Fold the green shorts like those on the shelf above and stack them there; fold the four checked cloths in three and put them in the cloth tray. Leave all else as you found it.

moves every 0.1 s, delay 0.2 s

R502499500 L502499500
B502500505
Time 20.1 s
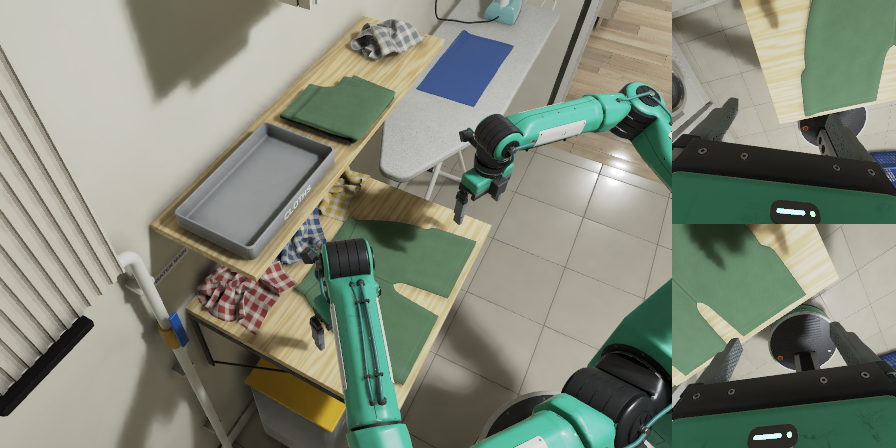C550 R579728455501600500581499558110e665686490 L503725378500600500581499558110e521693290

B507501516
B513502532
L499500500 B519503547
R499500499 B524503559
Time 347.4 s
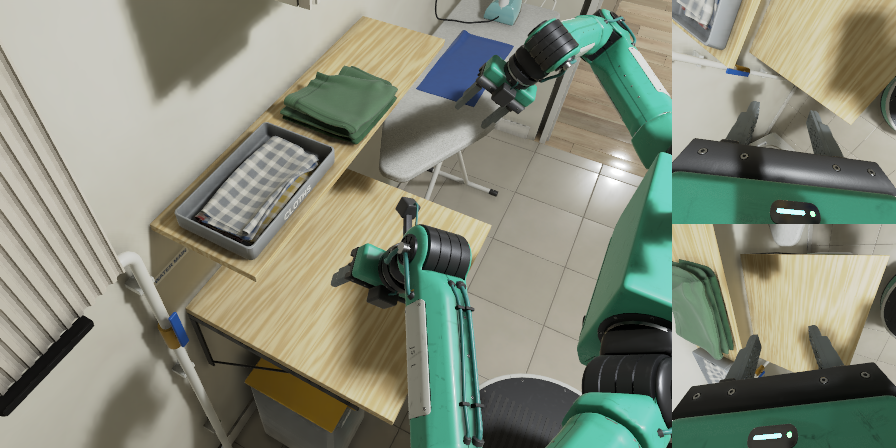C550 R569678477453586518582550472060e652666532 L505679371457584533586549489060e531651261

done
